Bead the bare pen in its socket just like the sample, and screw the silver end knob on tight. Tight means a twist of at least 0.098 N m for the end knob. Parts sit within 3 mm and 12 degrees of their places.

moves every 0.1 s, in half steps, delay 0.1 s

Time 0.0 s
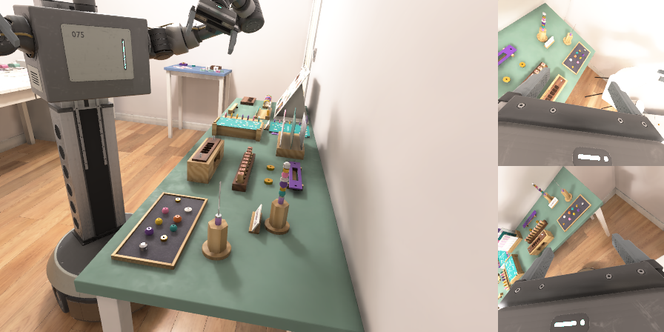C525 R379518388567572480447527420110e271472397 L476506456498564423408469477110e500482563

hold
B504500495
B513500484
B526499467
R502504492 L503504490 B539498452
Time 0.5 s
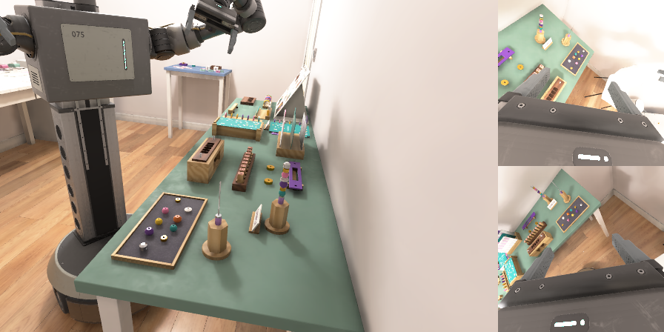C525 R377517386566572478445527421110e270472397 L476506451496564423407469480110e502482559

B549497441
B556497434
R499502497 B558497431
L497498501 B558496430
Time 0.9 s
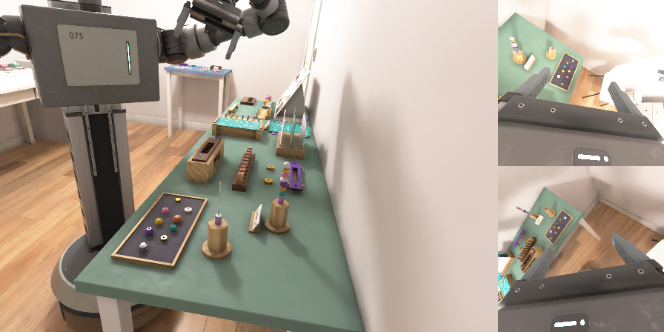C525 R367518368561572467431527433110e264472399 L476507414482564426405469497110e520482519

B553497434
B546497445
B536498457
B524499471
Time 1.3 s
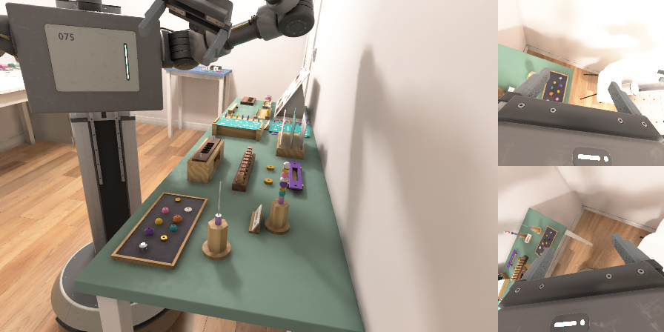C525 R354518352554572456420527446110e257472402 L469507377468564430406469515110e532482471

R500496507 L501496510 B511499488
R502494508
hold
R501498503 L500498504
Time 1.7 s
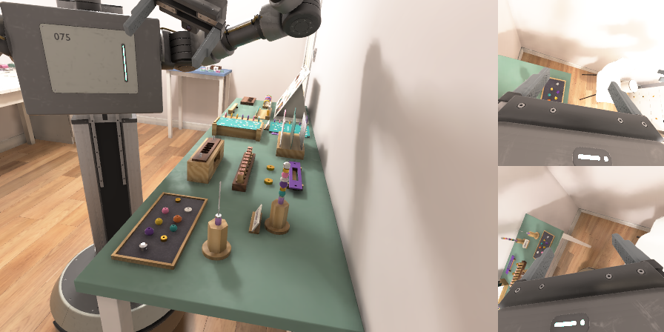C525 R351517350552572454418527449110e256472403 L468506371466564431407469518110e534482457

hold
hold
hold
hold
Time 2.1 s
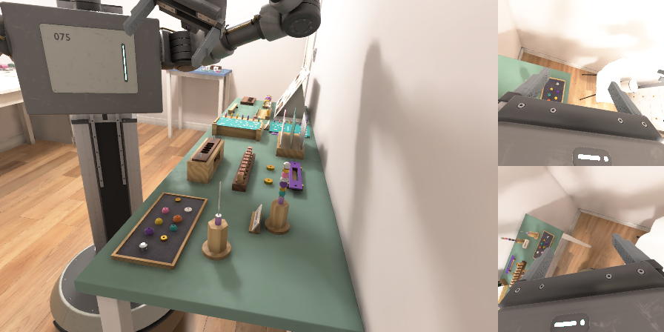C525 R351518349552572454418527449110e256472403 L467506370466564431407469518110e534482457

L503512506504496498500 B500500500
L506532506508490495500
L509554508515482490500
L514570511520476486500
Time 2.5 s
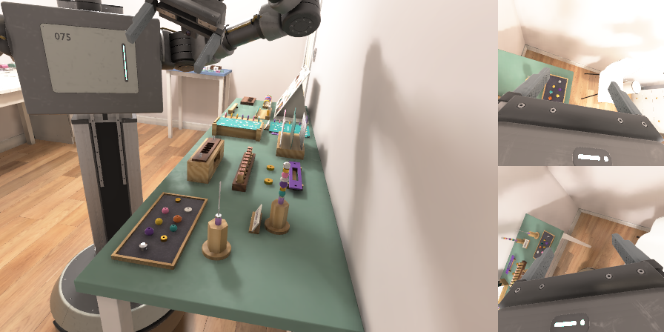C525 R351518350552572454418527449110e256472403 L468511372470567432405471512110e533481457

L516578516523474485500e475470476
L517584519523474485500e468456479
L517584522524474484500e461450475
L517584522526476483500e453450465
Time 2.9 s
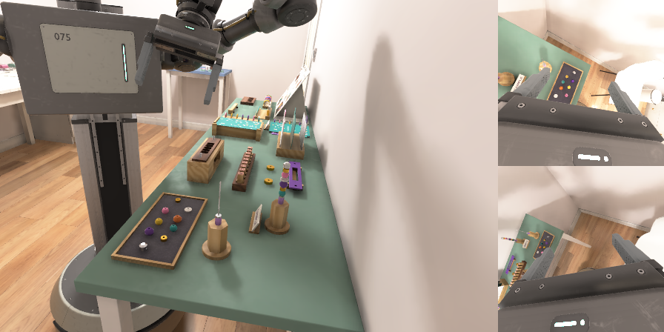C525 R351517350552572454418527449110e256472403 L471527375490580440402481491110e529476452

L517582519526476483500e447454460
L515578518525478485500e449466456
L513564517520482489500e455476462
L511544513514488492500e465480472
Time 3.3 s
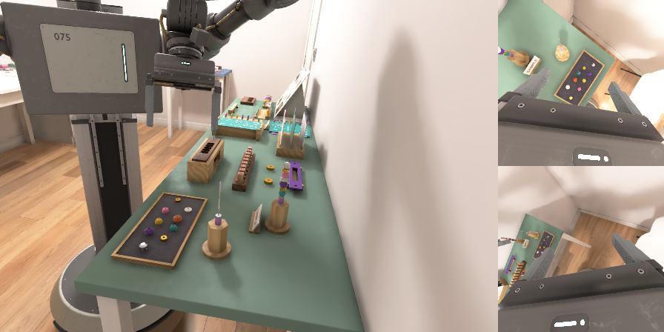C525 R351518350552572454418527449110e256472403 L475544379508589455404495473110e518467444

L507526509510492494500e476488481
L501514505e487496487
hold
L500500500
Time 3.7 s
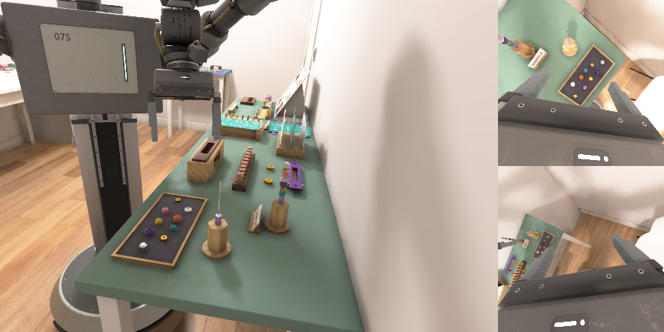C525 R351518350552572454418527449110e256472403 L476549380513591461405500468110e513465440

hold
hold
hold
L499518497500500500460
L497538494502502501460
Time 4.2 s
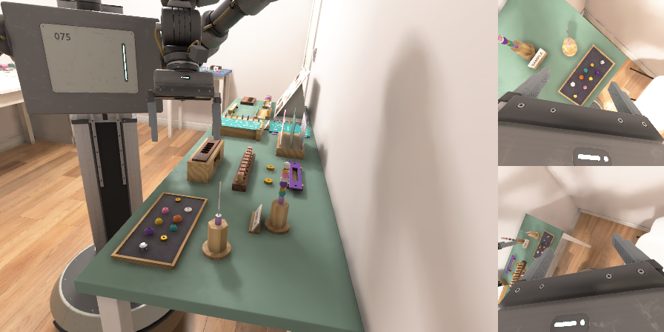C525 R351518350552572454418527449110e256472403 L476549380513591461405500468110e513465439

L493564489504504500460
L490584485503504499460
L487598483502504501460
L487602483503506502460e497568454
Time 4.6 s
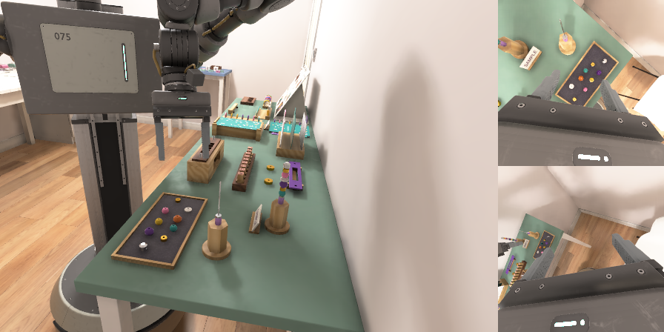C525 R351518350552572454418527449110e256472403 L475561378513592463405501470069e513473432

L489600484503506502471
L489594484502506501500
L491576488502504501500
L493556491
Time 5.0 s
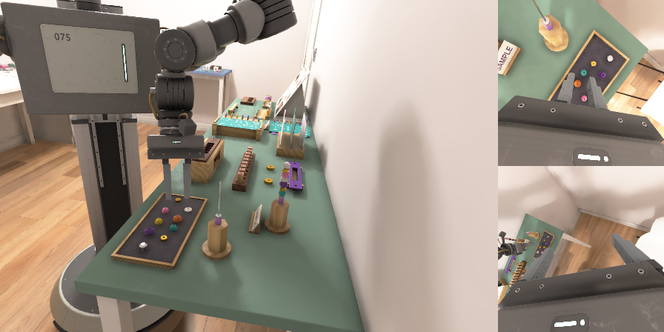C525 R351518350552572454418527449110e256472403 L472582375510593465404500473025e512488423

L496534495500502500500
L498518496
hold
hold
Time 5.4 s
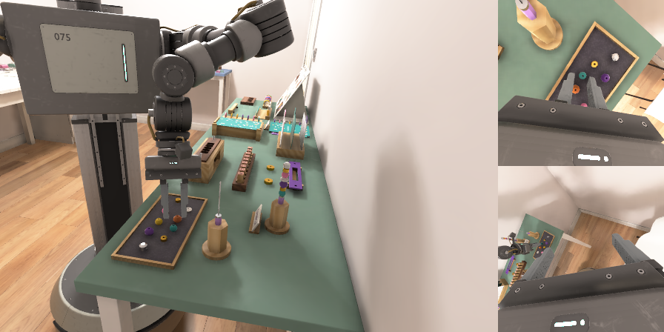C525 R351518350552572454418527449110e256472403 L471591373510593465403501475025e511495420

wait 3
L500514496
L499528490
L499532490
L499526490
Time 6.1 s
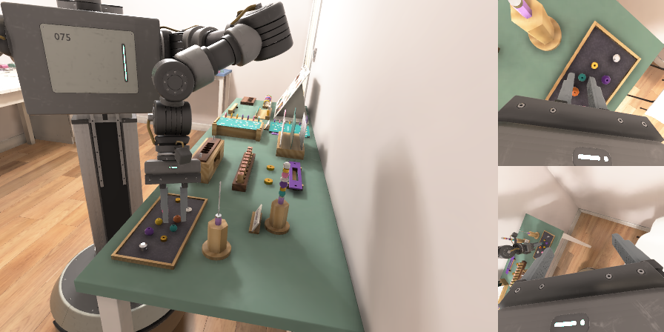C525 R351518350552572454418527449110e256472403 L471594372510593465403500475025e511497419

L500514496
hold
hold
L500500500500500500475
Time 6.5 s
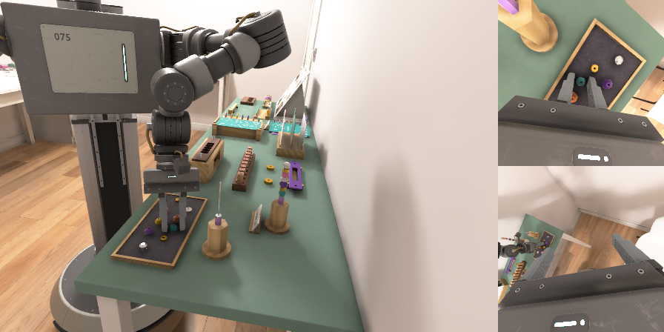C525 R351518350552572454418527449110e256472403 L471597371509593465403500475025e511500418

hold
hold
hold
hold
